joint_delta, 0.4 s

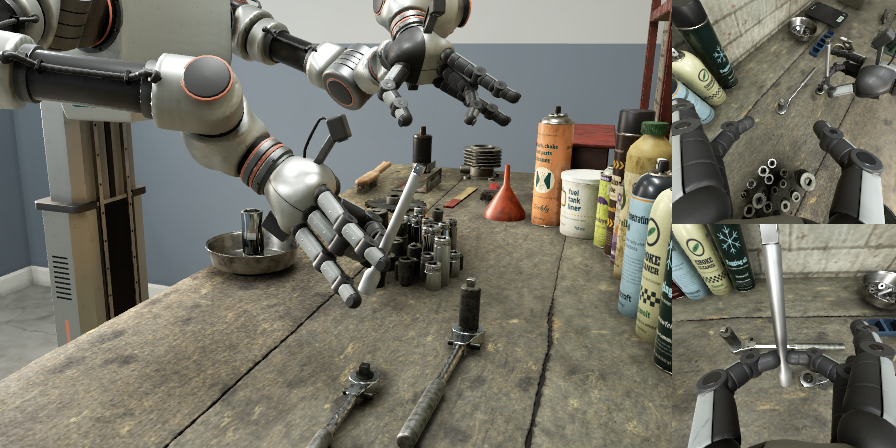R joints 62 73 -71 95 -134 32 -51, 687 -468 129, 84 0 -54, 4 -100 5, 3, tips 0 -12 128, 23 80 144, 0 9 130, -23 83 143. L joints 68 -11 -44 58 -132 65 -99, 680 -243 256, 41 -65 -64, -84 -54 0, 69, tips 0 44 145, 23 -100 132, 0 -43 147, -23 -103 129. Torso joints 778. Base. Camera 888 -1106 342, -36 90 -26, 93 38 0

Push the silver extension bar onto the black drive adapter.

R384450626551214491728497t500519486i500500500m500470473r500505497 L499500500501500500501501t500500500i500497497m500500500r500500500
